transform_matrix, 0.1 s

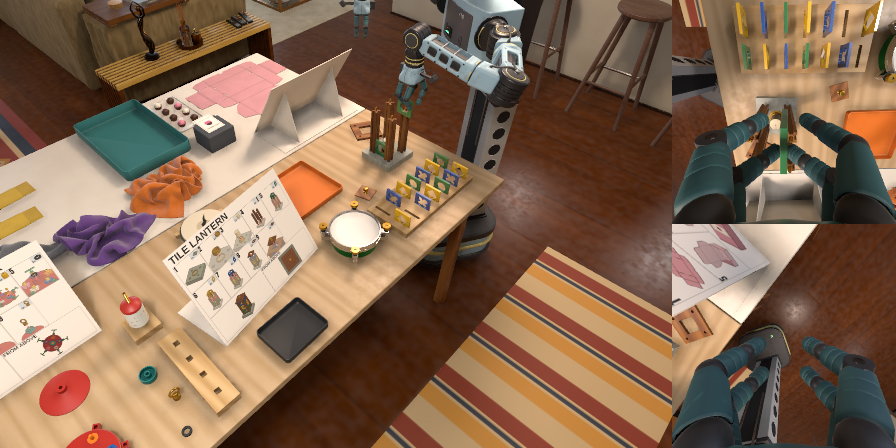R 379 -319 275, 1 0 -100, -31 -95 0, 36, tips 19 -26 131, 19 26 131, -19 26 131, -19 -25 131. L 393 269 293, 1 1 -100, 87 49 1, 31, tips 19 23 131, 19 -24 131, -19 -9 127, -19 9 127. Base. Camera 979 1539 1157, -17 -67 -72, -97 26 -1
right matrix: 0.952 -0.305 0.006 0.379 -0.305 -0.952 0.002 -0.319 0.005 -0.003 -1.000 0.275; gripper: 0.036; thumb: 0.019 -0.026 0.131; index: 0.019 0.026 0.131; middle: -0.019 0.026 0.131; ring: -0.019 -0.025 0.131
left matrix: -0.493 0.870 0.006 0.393 0.870 0.493 0.011 0.269 0.007 0.010 -1.000 0.293; gripper: 0.031; thumb: 0.019 0.023 0.131; index: 0.019 -0.024 0.131; middle: -0.019 -0.009 0.127; ring: -0.019 0.009 0.127
base: 0.000 0.000 0.000

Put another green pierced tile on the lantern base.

right matrix: 0.952 -0.305 0.007 0.379 -0.305 -0.952 0.003 -0.319 0.005 -0.005 -1.000 0.275; middle: -0.019 0.025 0.131; ring: -0.019 -0.026 0.131
left matrix: -0.488 0.873 0.002 0.380 0.873 0.488 0.002 0.203 0.000 0.003 -1.000 0.299; thumb: 0.019 0.024 0.131; middle: -0.019 0.006 0.119; ring: -0.019 -0.006 0.119
